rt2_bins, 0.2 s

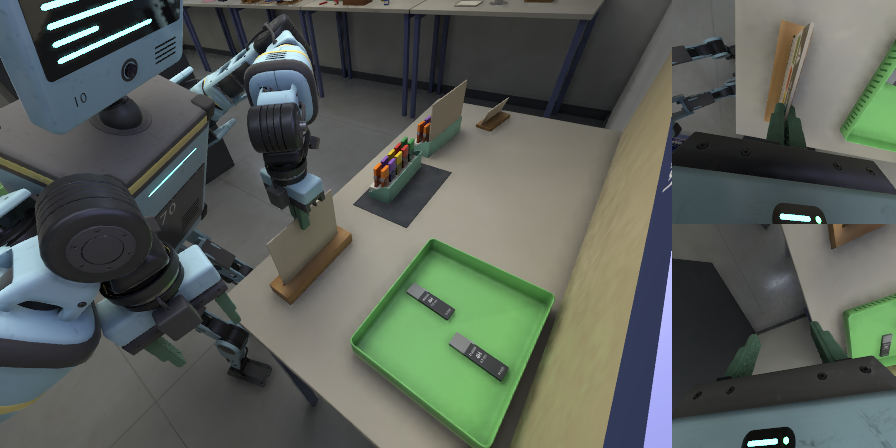R 440 -311 220, 0 -1 -100, 56 83 -1, 70. L 468 -40 157, -4 2 -100, 90 -43 -4, 3. Base. Camera 698 -419 582, -27 64 -72, 96 25 -13

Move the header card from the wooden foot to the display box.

0 128 128 128 128 128 128 92 128 128 128 128 128 128 255 128 128 128
